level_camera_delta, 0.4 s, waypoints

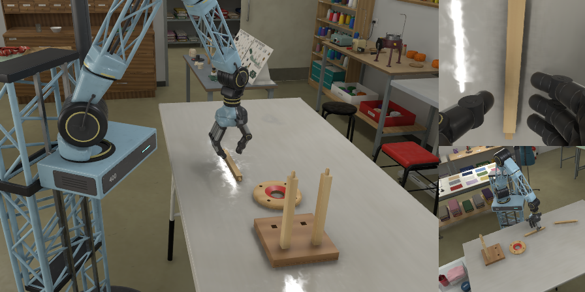R 57 668 1374, 0 100 0, -97 0 -25, 43, tips 0 -35 176, 30 31 178, 0 32 178, -30 32 178. Camera 1683, 1 43 90, 100 -3 0

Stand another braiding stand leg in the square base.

R500530499499500500485t500508500i500494500m500492500r500492500
